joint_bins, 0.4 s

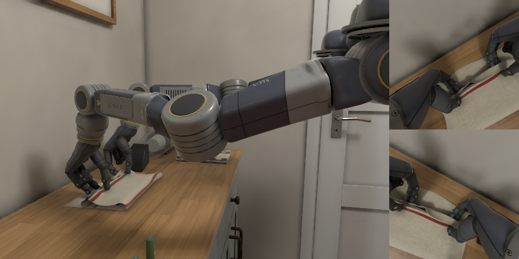R joints 6 79 -70 31 69 -72 28, 674 -63 912, -36 20 -91, 93 1 -36, 18, tips 15 31 124, 23 63 125, 7 63 125, -10 41 61, -22 40 55. L joints 8 75 -60 36 59 -75 30, 667 74 910, -35 -21 -91, -93 -1 36, 15, tips 15 -29 124, 24 -59 125, 7 -60 125, -10 -40 63, -21 -39 57. Torso joints 575. Base. Camera 240 751 1178, 25 -96 -16, -97 -25 0

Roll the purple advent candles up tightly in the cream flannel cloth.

164 127 109 208 108 143 163 80 128 125 128 128 131 128 128 131 128 128 127 130 128 128 130 160 120 111 202 109 136 154 79 128 130 128 128 123 128 128 124 128 128 128 129 128 128 130 128 128 128 128
